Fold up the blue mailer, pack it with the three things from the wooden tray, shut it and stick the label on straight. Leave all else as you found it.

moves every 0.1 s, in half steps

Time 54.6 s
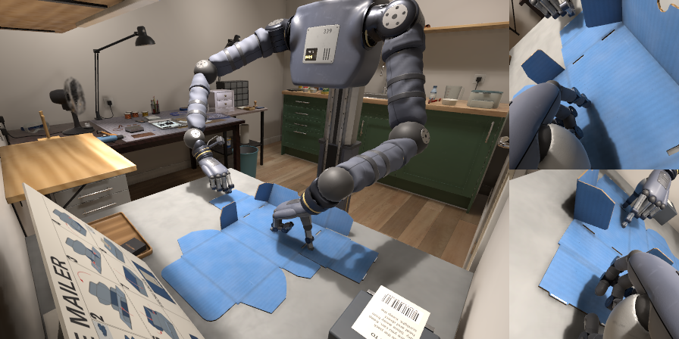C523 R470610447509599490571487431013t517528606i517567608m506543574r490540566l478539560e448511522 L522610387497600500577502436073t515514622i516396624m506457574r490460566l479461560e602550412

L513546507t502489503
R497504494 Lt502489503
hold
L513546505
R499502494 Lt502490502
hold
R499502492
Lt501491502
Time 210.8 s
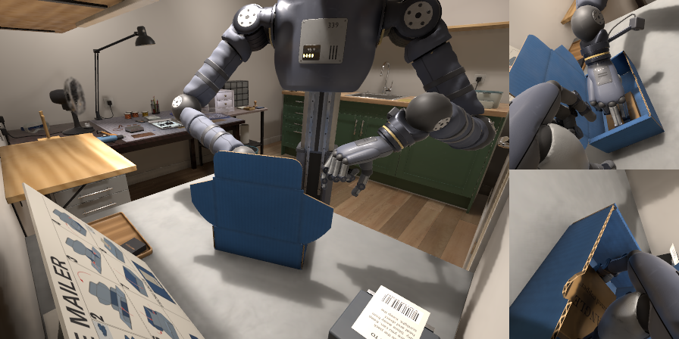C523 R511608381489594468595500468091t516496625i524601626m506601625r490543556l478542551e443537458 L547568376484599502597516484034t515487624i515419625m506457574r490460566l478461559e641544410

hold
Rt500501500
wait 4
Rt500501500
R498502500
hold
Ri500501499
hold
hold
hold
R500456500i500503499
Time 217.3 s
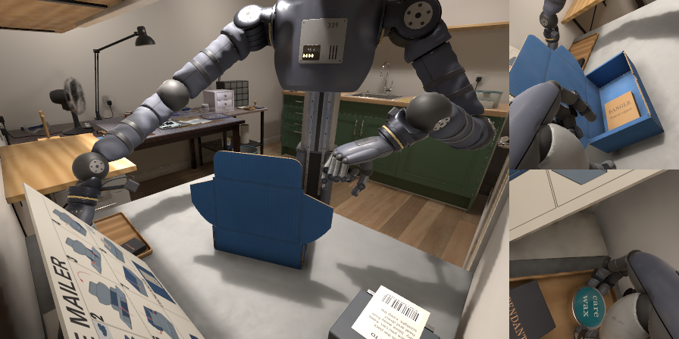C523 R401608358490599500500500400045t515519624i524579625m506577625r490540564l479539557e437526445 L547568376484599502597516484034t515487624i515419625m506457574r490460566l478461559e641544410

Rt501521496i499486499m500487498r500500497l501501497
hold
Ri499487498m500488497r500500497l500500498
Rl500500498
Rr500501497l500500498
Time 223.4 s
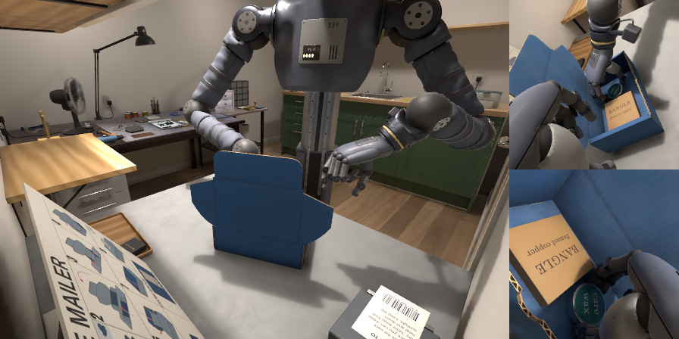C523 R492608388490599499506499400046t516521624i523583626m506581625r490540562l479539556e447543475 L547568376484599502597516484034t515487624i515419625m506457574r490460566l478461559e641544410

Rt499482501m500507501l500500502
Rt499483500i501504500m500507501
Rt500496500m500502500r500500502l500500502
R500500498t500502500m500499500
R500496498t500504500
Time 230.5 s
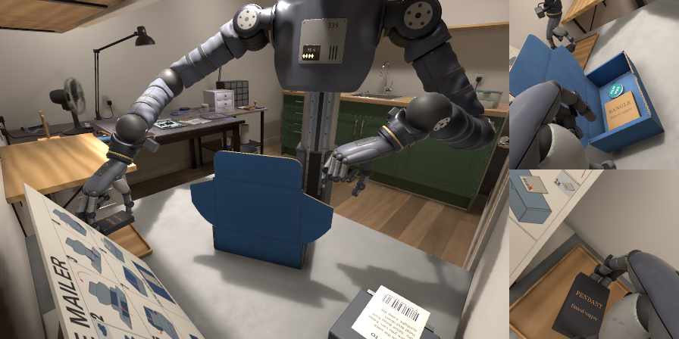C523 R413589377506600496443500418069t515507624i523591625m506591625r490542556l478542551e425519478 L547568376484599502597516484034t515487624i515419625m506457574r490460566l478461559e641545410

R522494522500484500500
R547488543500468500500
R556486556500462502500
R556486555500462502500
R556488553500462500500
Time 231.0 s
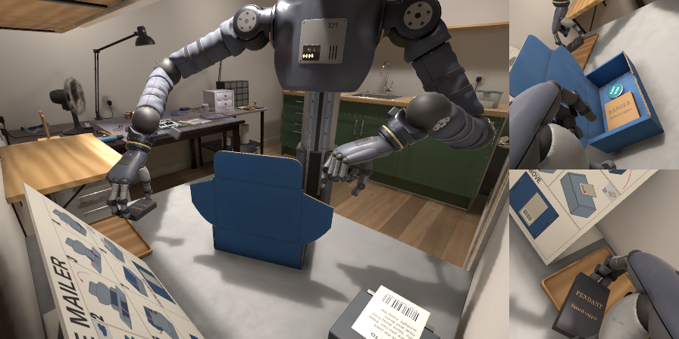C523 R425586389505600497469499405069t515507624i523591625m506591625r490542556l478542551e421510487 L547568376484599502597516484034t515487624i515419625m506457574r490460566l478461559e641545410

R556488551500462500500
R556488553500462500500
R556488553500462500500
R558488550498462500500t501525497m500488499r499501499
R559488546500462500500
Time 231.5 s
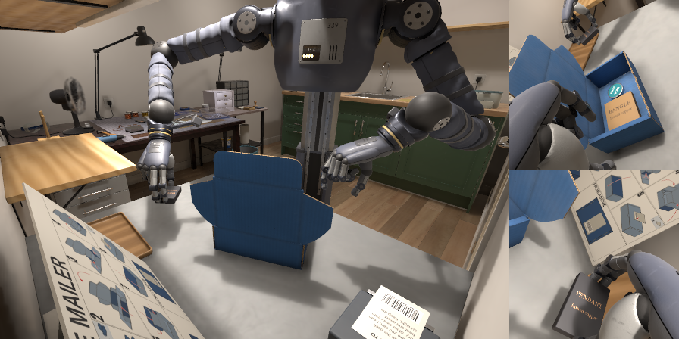C523 R440583403505600498504498400069t515507624i523591625m506591625r490543556l478542551e418497495 L547568376484599502597516484034t515487624i515419625m506457574r490460566l478461559e641545410

R564490534500462500500
R570494519500462502500
R579496504500462502500
R587498489500462500500
R594502474500462500500
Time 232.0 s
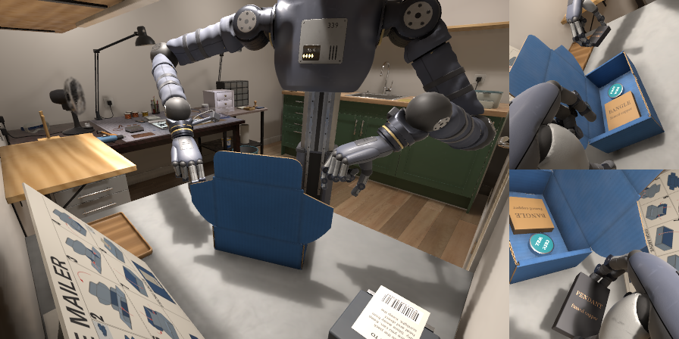C523 R461582405503600500539498408069t515507624i523591625m506591625r490543556l478542551e418498493 L547568376484599502597516484034t515487624i515419625m506457574r490460566l478461559e641545410

R599504464500462500500
R600504459500462500500e518570438
R600504457500464502500e521566429
R600504455498464502500
R602504457498464500500
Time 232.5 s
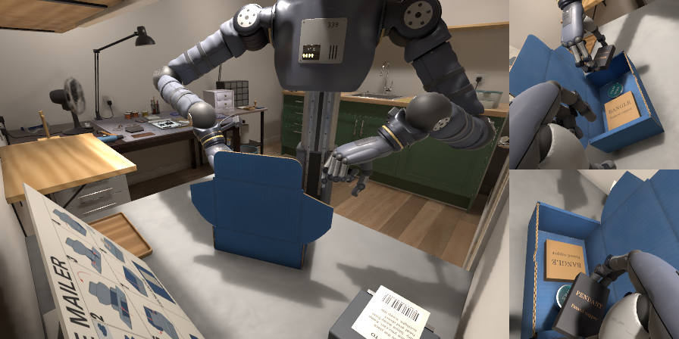C523 R488583394502600500568499427069t515507624i523591625m506591625r490543556l478542551e424517477 L547568376484599502597516484034t515487624i515419625m506457574r490460566l478461559e641544410

R602504457500462500500
R600504457500462502500
R590510460498464502500
R575522464498466500500
R543544473500468500500
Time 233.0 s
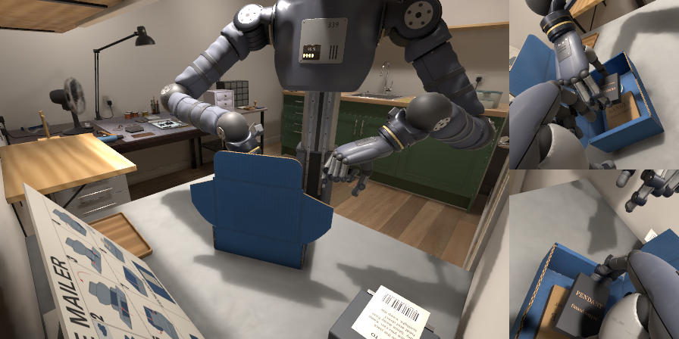C523 R512587384501600500589499454069t515507624i523591625m506591625r490543556l478542551e436529454 L547568376484599502597516484034t515487624i515419625m506457574r490460566l478461559e641544410

R512562483500472500500
R497566488498478500500t500525497i500487500
R495556492498484500500
R498544496
R500532498500498500500t501519499i500491501m500491500
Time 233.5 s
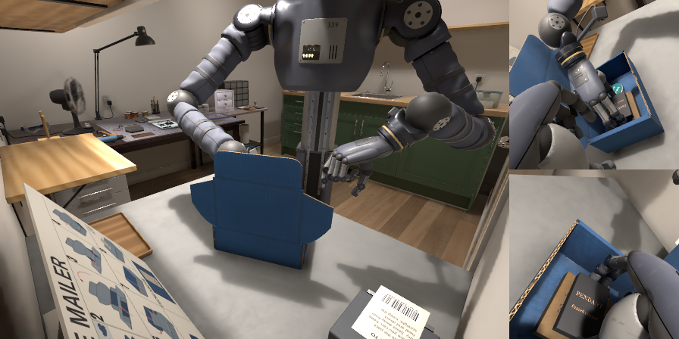C523 R511602381500600500595500468069t513507624i524591625m506591625r490543556l478542551e442533448 L547568376484599502597516484034t515487624i515419625m506457574r490460566l478461559e641544410

R500518500t500506500i500497500m500497500
Rt501499500i500501500m500501500
Rt501498500i500502500m500502500
Rt501497500i500503500m500503500
Rt500497500i500504500m500504500
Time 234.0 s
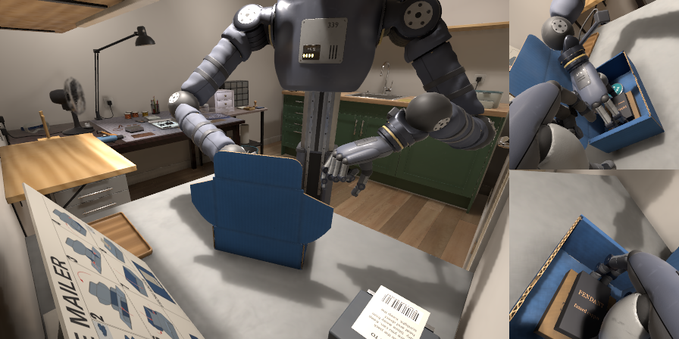C523 R511604381500600500595500469076t514504624i524594625m506595625r490543556l478542551e443534448 L547568376484599502597516484034t515487624i515419625m506457574r490460566l478461559e641544410

Rt500490500i500508500m500508500r500498504l500499504
Rt501492500i500504500m500505500l500499503
Rm500501500r500498507l501498506
Rm500498500r500500504l501500503
Ri500499500r500500504l500501503
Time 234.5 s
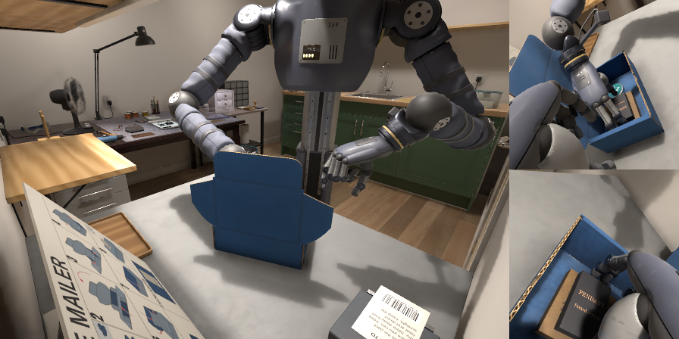C523 R511603381500600500595500468089t515495624i524599625m507599625r490541563l478540557e443534448 L547568376484599502597516484034t515487624i515419625m506457574r490460566l478461559e641544410

Rl500500502
Rr500499503
Rr500500502
Rr500500501l501500501
Rl501500501
hold
Rl500499501
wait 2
R503454508 L494490497498510504500
R504410516 L485480493499520508500
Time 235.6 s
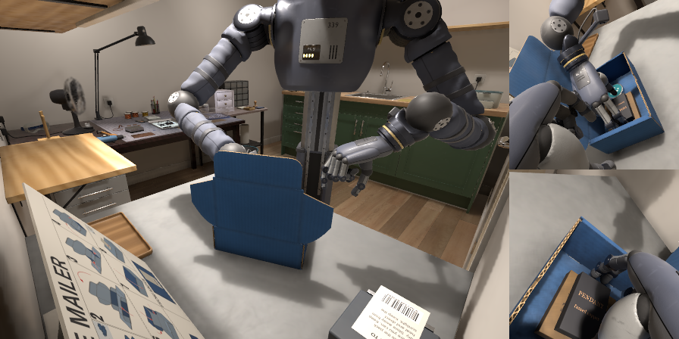C523 R512600382500600500595500468088t515495624i524598625m507599625r490540566l478539560e442533448 L547567376483599502597517481034t515487624i515419625m506457574r490460566l478461559e640544409

R492396519498498498500 L483476492499524512500
R474406521497494494500 L483476492499524512500
R448420522495488488500 L483476492497524510500
R424430522492484483500 L483476492497524510500
R410436521490482481500 L483476492499524510500
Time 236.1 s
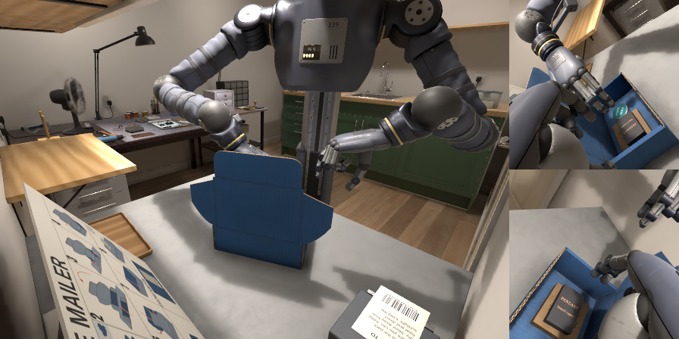C523 R502576387508600496597491476088t515495624i524598625m507599625r490540566l478539560e429522457 L542560373474596505588526459034t515487624i515419625m506457574r490460566l478461559e635543402

R406438522490482481500 L481476494499524510500
R406440522490482481500 L483476492499524512500
R406440522490482481500 L485478492499522510500
R406440520490482479500 L491486495499512506500
R413444517490482481500e483464530
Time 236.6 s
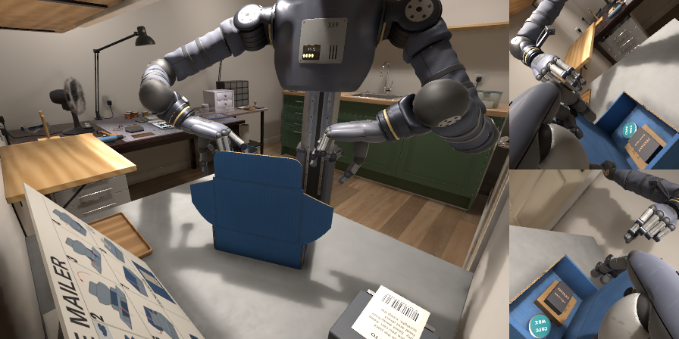C523 R477559393527596489596472494088t515495624i524598625m507599625r490540566l478539560e421510471 L537555372467594509576532443034t515487624i515419625m506457574r490460566l478461559e629542395

R445466512493490489500 L502500500500500500500
R480488504498496496500
hold
hold
L500500500
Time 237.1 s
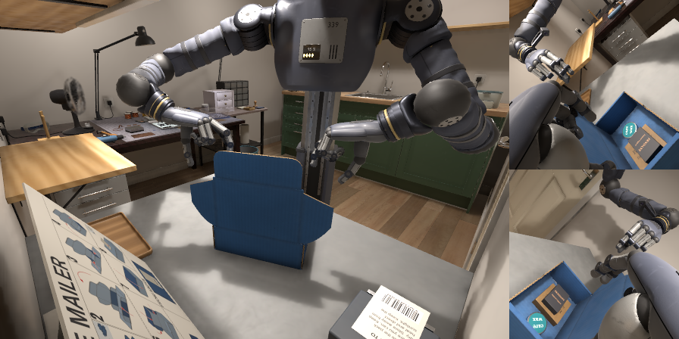C523 R471554394532594487595468499088t515495624i524598625m507599625r490540566l478539560e419507473 L538555372467594509576532443034t515487624i515419625m506457574r490460566l478461559e629542395

hold
hold
hold
R500502500
hold
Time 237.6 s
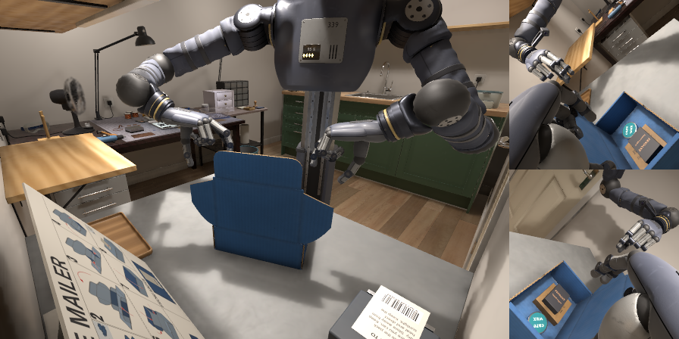C523 R470555394532594487595468499088t515495624i524598625m507599625r490540566l478539560e420507473 L538555372467594509576532443034t515487624i515419625m506457574r490460566l478461559e629542395

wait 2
Ri499501500m500499500
Rt500498500i497503500m499486498
Rt500496499i494505499m498459483
Rt500494499i493505499m499453464
Rt500494499i494504499m501465454
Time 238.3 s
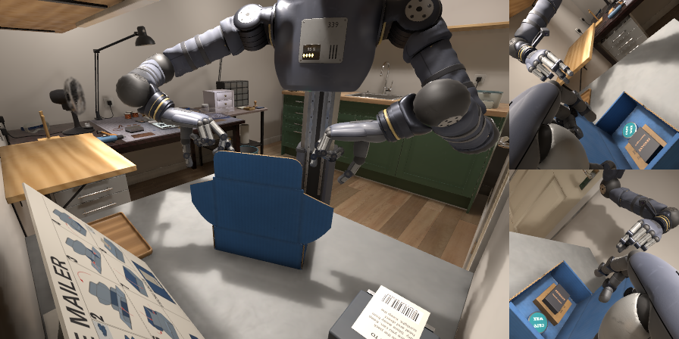C523 R470555394532594487595468499075t515491624i518604625m505558607r490540566l478539560e420507473 L538555372467594509576532443034t515487624i515419625m506457574r490460566l478461559e629542395

Ri497502499
hold
Rm500499496 L500500500
hold
R500498496500498500500t500508502i500492501m500500499 L498500496500502502500
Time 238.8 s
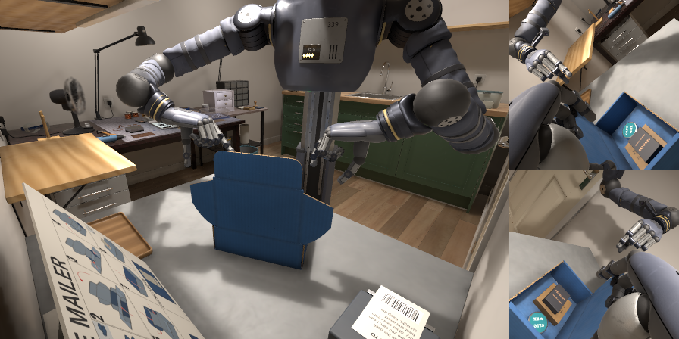C523 R470555394532594487595468500070t515488623i515602625m506543575r490540566l478539560e420507473 L538555372467594509576533443034t515487624i515419625m506457574r490460566l478461559e629542395

R501498486498494498500t500512502i500488501 L491498489498506504500
R500498480496490496500t500513501 L488498483498510504500
R500498476496490496500t500511500i500496498 L486498481498510504500
R500498476496490498500t500509500i500494499 L486498483498510504500
R500498478496490498500t500510500i500491500 L488498483496510504500
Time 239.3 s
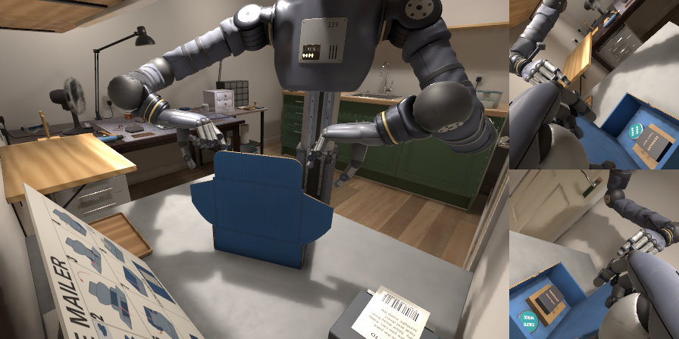C523 R470554389535593487593465509044t515506625i515586626m506543574r490540566l478539560e421511467 L534554367464593511569534436034t515487624i515419625m506457574r490460566l478461559e624541392

R500498480496490498500t500505500i500495500l500500499 L488498483496510504500
R502498478496490498500t501519498i501482498m500500497r500500498l501501498 L486498483498510504500
R502498478496490498500t500502500i500498500m501500500r500500501l501500500 L486498483498510504500
R500498478494490499500t500506499i500494499m500500501r500500501 L486498483498508504500
R500498478496490498500t499494500i499507500l500500501 L488498483498508504500
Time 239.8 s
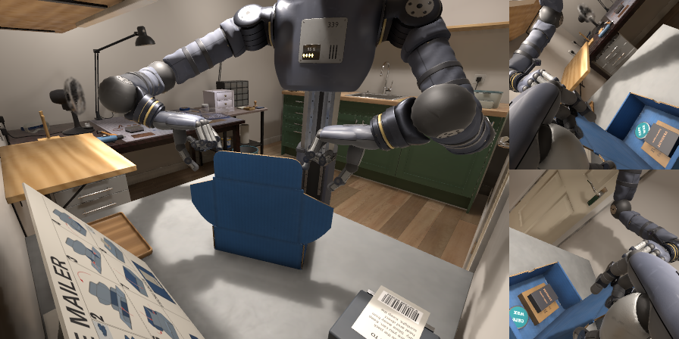C523 R471554383539591486591464519027t515518624i515575625m506543574r490540566l479539560e424513459 L531554363461591513562536430034t515487624i515419625m506457574r490460566l478461559e618539387

R500498478496490498500t500496500 L488496483496510504500
R500498478496490496500 L488498483497510506500
R500502480496492496500 L488502485499508506500
R500510484498494496500 L491512487500506504500
R499524490500498496500 L495522490502502504500
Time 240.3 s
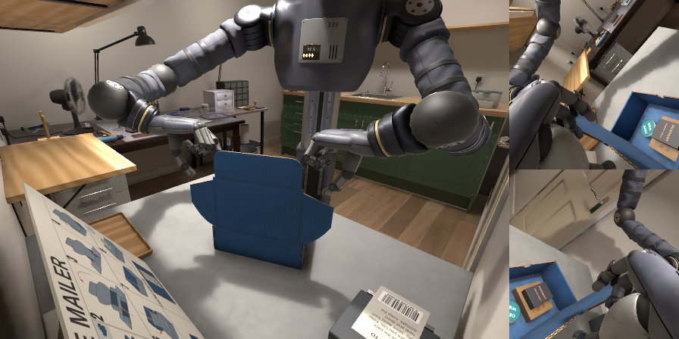C523 R471555377543589487588462527034t515513624i515580625m506543574r490540566l479539560e427515451 L527555359458589514555538425034t515487624i515419625m506457574r490460566l478461559e613537384

R499534494499502494500 L498534496505498506500
R500540498501504492500 L500542498507494505500
R500540502501508492500 L502540500507492505500
R498536504501514492500 L504536502507488505500
R498526504501522494500e493508531 L502526504505480506500
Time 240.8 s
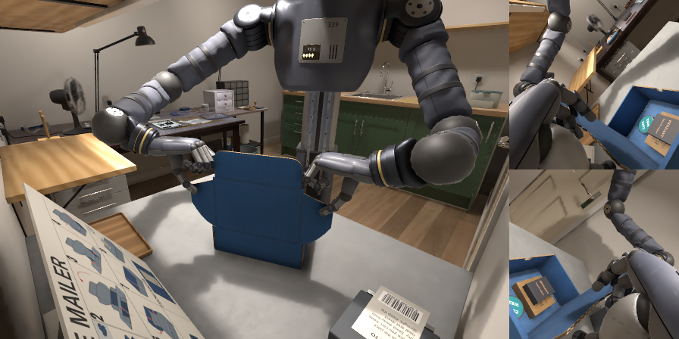C523 R471565377548586484587455519034t515513624i515580625m506543574r490540566l479539560e430520452 L528565358452586516558545432034t515487624i515419625m506457574r490460566l478461559e613541388

R501514508501530494500 L503514508505470506500
R503506512499536492500 L505504512505462506500
R503502514499538492500 L507502511505460506500
R503502512499538492500 L505504512503462506500
R501502510499538492500 L505504510505462506500
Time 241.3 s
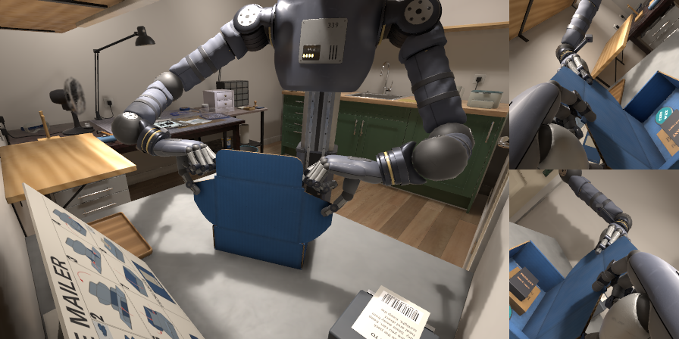C523 R471566379546583468586449490034t515513624i515580625m506543574r490540566l479539560e427521468 L528566360445583502575551457034t514487624i515419625m506457574r490460566l478461559e622548402

R501504508499538492500 L503504508505462506500
R503504510499540492500 L503504510505462506500t501501501
R503504510501540492500e494486557 L503504512505462506500
R503504510501538492500t502500500 L503504512505462508500
R505504510501538492500t503500500i500499500 L501504510507462507500i499501500
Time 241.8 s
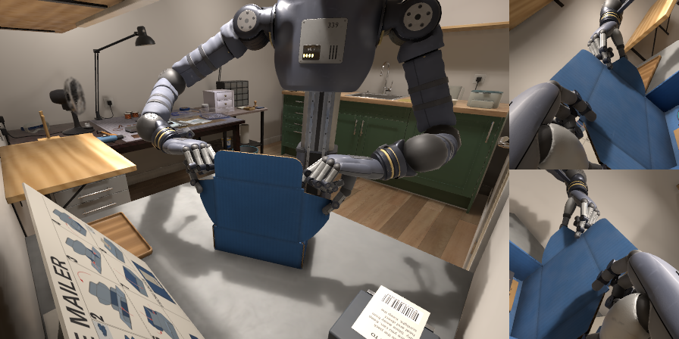C523 R472567381537581454573444461035t513513624i515581625m506543574r490540566l479539560e425519483 L529567362442580486582556488035t513488625i516419625m506457574r490460566l478461559e628553418

R507504509503538488500i499499501 L499504510509462507500t503499500e496516573
R509504509505536485500i499499501 L497504512511462509500i499502501
R511504507505536485500t504500501e518516542 L495504513513464509500t504500500
R511504507503536486500i499499500e529528545 L495504513513464509500i499501500
R513504505502536484500e535532545 L495504513511464511500t504501500
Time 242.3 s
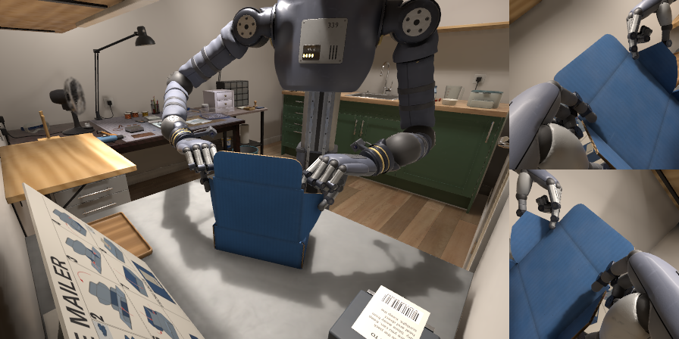C523 R474568383531578446548438438033t514514625i515580626m506543574r490540566l479539560e429521495 L529568365443578475575562521033t514487625i515421626m506457574r490460566l478461559e625557438

R515504505500536484500t504499500 L493504513509464513500t504501500e479504571
R515504505498536484500t504499500 L491504513509464513500t505501500e486500560
R514504503496536484500t504499500i499501499 L489504513507464513500i500498500e478498563
R516504500496536484500 L489504511505464514500e461496572
R516504500493536487500 L487504511503464514500
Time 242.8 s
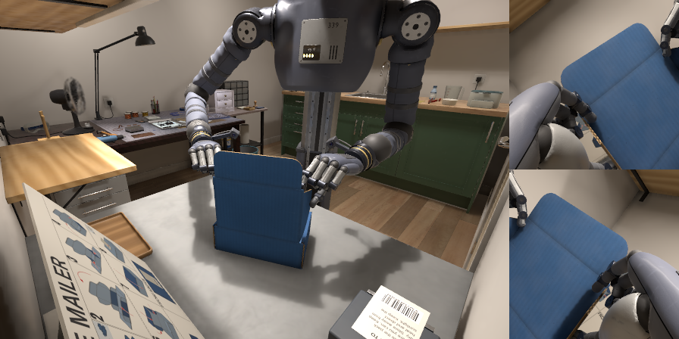C523 R477568384522573435516432429033t516513625i514579625m506543574r490540566l479539560e441531506 L527568367444573461555568548033t516487624i515421625m506457574r490460566l478461559e619557456

R518504500489536489500i500502500 L483504512499464514500i500498500
R518504498489536491500 L483506512497464514500e435482573
R520504496489536491500 L483506510495464515500t502500500e440480563
R516504496489530493500 L487504507495472511500t501501500i500498500e450482545
R510502497 L490502503i500499500e472490521
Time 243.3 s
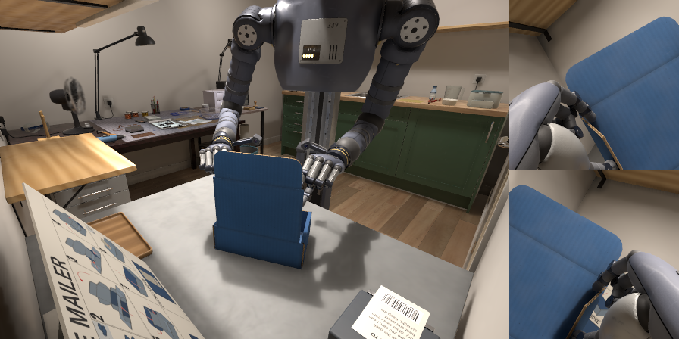C523 R480569384506565425489425434034t516513625i514581625m506543574r490540566l479539560e474547514 L524569369450565443531575558034t516487624i515419625m506457574r490460566l478461559e603552474

Rt501499499 L494502501e490498505
Le498500500
Lt501500500
Ri501500500 Lt500501500
Lt500501500
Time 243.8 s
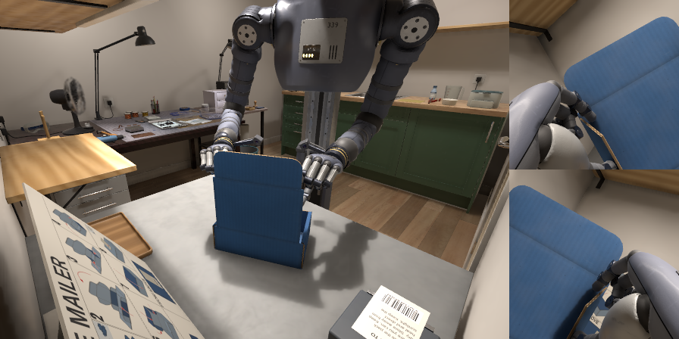C523 R480569383506565424490425435035t516512624i515581625m506543574r490540566l479539560e477548514 L523569369450565443531575558034t516487624i515419625m506457574r490460566l478461559e601552474

R502500498500498500500t501500501 L500500498502502500500t500501500i500501500
R496498498504486504500 L506500495502512496500t501500500e533512472
R488496499509472507500t501501501 L509498493503526490500t501500500
R484496500511466507500 L511496491505532487500t501499500
R484498500511466507500 L513496491505532487500e587514410
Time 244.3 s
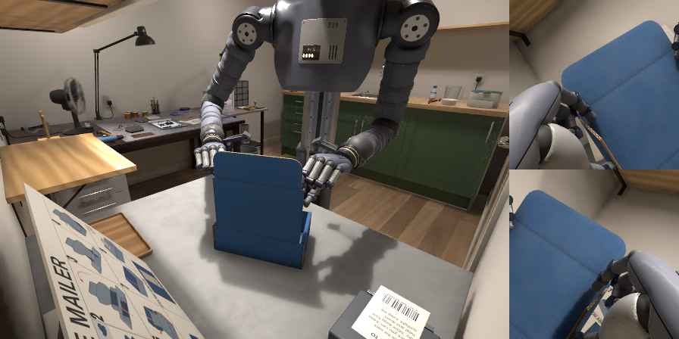C523 R478569383517570431507429430035t515512625i515581625m506543574r490540566l479539560e456540511 L525569368446571455547570553035t515488624i515420625m506457574r490460566l478461559e612555465

R486496499509466509500t501502500 L513496491501534488500e592506398
R488496497507466511500 L513496491499534488500e587496390
R488496497505466514500 L511496489497534486500
R486494497505468514500 L509496489497532486500t500498500
R486488499509472505500 L511488491503528492500
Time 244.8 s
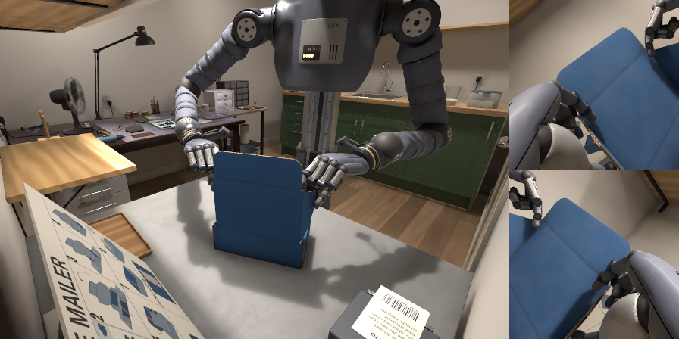C523 R475568383529577443536436432034t516513625i515581625m506543574r490540566l479539560e435526501 L528568366443577470569564534034t515487624i515420625m506457574r490460566l478461559e635553436

R486480503514476497500 L514480495514524497500
R487474507519482486500t499500499 L516474496524520500500t500500501
R483472510524486479500t499500500 L520474496530514503500t500501500e530470445
R477480506526488477500 L523480492535512504500e524472455
R470490503526488475500 L525488485534512502500
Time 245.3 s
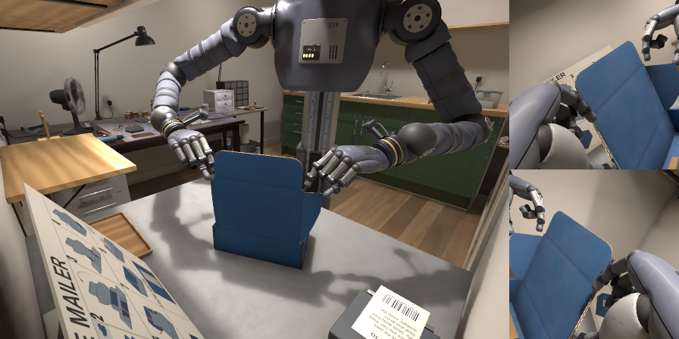C523 R471562386548580464537444426034t515513625i515581625m506543574r490540566l479539560e424514494 L533562366440580499574556538034t515487624i515420625m506457574r490460566l478461559e646544418

R472496497526488475500 L520494480534512502500
R475498491526488477500 L514500476535512504500
R480502482526488477500 L505502473535512504500
R485504475526488477500 L497502470535512504500
R487506471526488477500 L493504471534512502500
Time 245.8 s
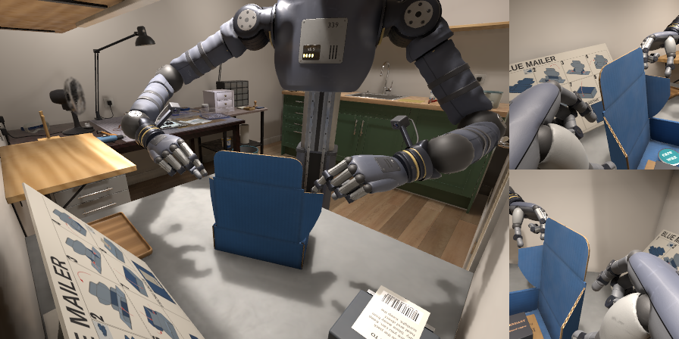C523 R466562383568573489535455418034t515513625i515581625m506543574r490540566l479539560e424516483 L535562360439573531577545546034t515487624i515420625m506457574r490460566l478461559e643541407

R489508471524490477500 L489508473532510503500
R509518475516492484500 L476518486522508502500
R532524481507496493500 L464524502512504501500
R545518487 L459518516
R548510495 L459510526
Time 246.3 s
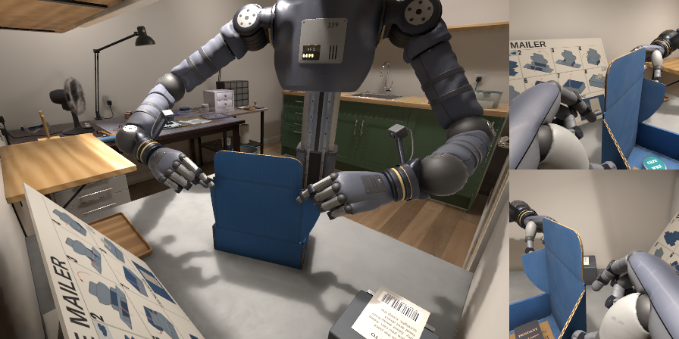C523 R472566377575566500535461415034t515513625i515581625m506543574r490540566l479539560e427522472 L527566360440566545578539548034t515487624i515420625m506457574r490460566l478461559e633544402

R548506501498500500500 L461504530498500502500
R545506507496498498500 L467506534496500504500t500499500
R535508523485498495500 L488510539491502511500
R522510536477496494500e510516535 L507512544486504518500
R511508531483498496500 L509506531490504515500t501498500
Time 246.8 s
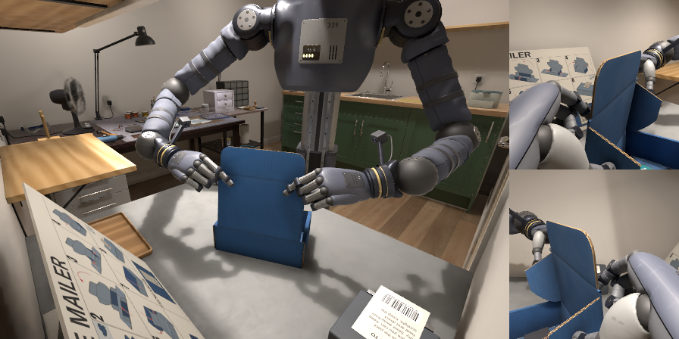C523 R481568382577564495536451421035t514513625i515581625m506543574r490540566l479539560e430526476 L523568369435564541575549543034t514488624i515420625m506457574r490460566l478461559e631548409

hold
Rt501501499
hold
hold
Rt501501500
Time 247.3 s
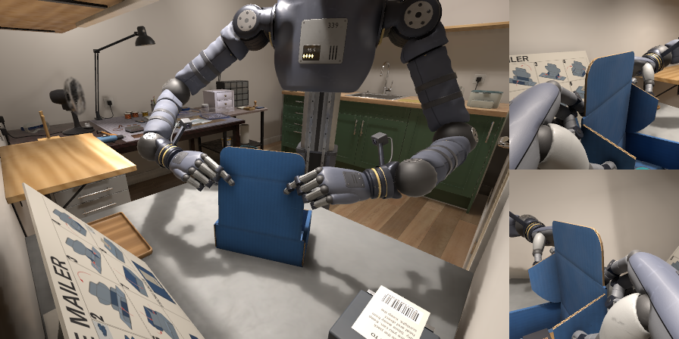C523 R481568383577563494535450421035t515513624i515581625m506543574r490540566l479539560e430527477 L523568370434563541575551543034t515487624i515420625m506457574r490460566l478461559e631549411

R505502508498500500500 L501504510498498500500t501498501
R508508521494502503500 L506510523494496501500
R512514535490504505500 L510514535490496501500
R514518539489504507500t501501501 L512518539486496501500
R514522535487504507500 L510522537484496502500t500499500
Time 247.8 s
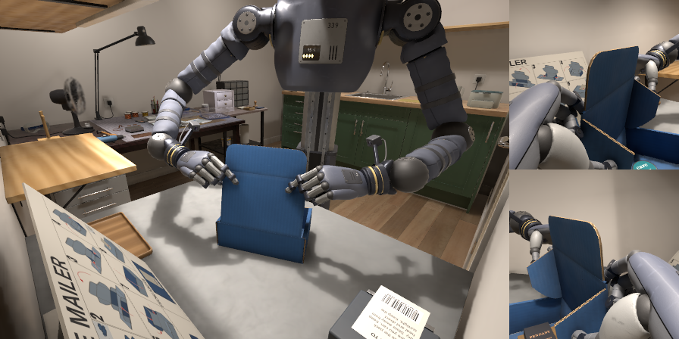C523 R483571390574566487536445424035t516513624i515581625m506543574r490540566l479539560e430527484 L525572376433566533573555541034t516486625i515419625m506457574r490460566l478461559e635550417

R513528531485504508500t500501501e522516540 L509528531482494502500
R511532527483506510500e528524541 L507532527480494504500t500499499
R511534525483506510500i500499500 L507534527480494504500
R511536525481506510500i499498501 L507536525478494502500t500500499
R510538521481506512500 L504538522478494502500m500500501
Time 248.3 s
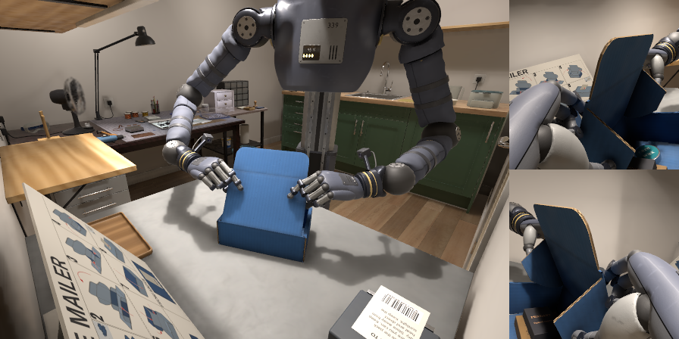C523 R485580396567569472537437432034t515513625i515581626m506543574r490540566l479539560e437532495 L527580383430569516570563533033t515486624i515419625m506457574r490460566l478461559e637552430

R508532515485506510500 L504532516482494502500
R503518506490502505500i500498500 L501518508i501501500
Rt500500499
R500502498i500498499 Lt500500501
hold
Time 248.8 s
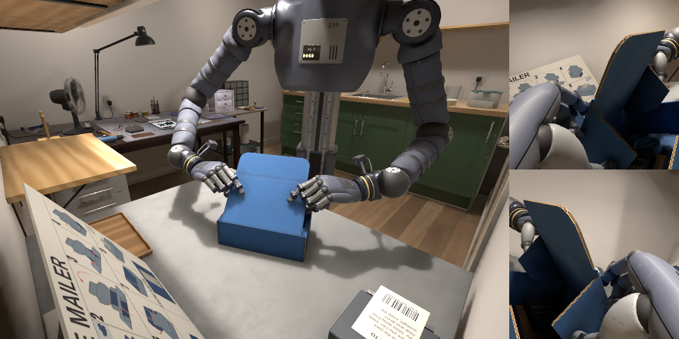C523 R486584397564569467538434435035t515513624i514580625m506543574r490540566l479539560e441534498 L527584384429569511569566531034t515487624i516419625m506457574r490460566l478461559e635553436

Ri501499499
L500500502i500502500
R498508504 L504508504m500499500
R493516511 L511516507
R486518516 L521518506
